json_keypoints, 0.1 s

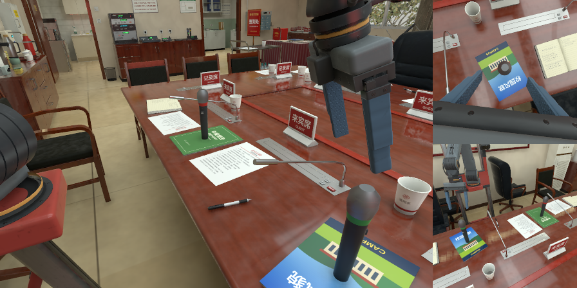R 587 -235 331, 32 -13 -94, -40 -92 -1, 105. Camera 235 -460 516, 37 81 -45, 90 -43 -3
{"arm": {"points": [548.8, -219.8, 443.6, 611.5, -178.1, 331.2, 561.8, -292.6, 330.3]}}

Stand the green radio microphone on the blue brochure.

{"arm": {"points": [548.3, -219.6, 449.6, 610.7, -177.7, 337.2, 560.9, -292.1, 336.2]}}
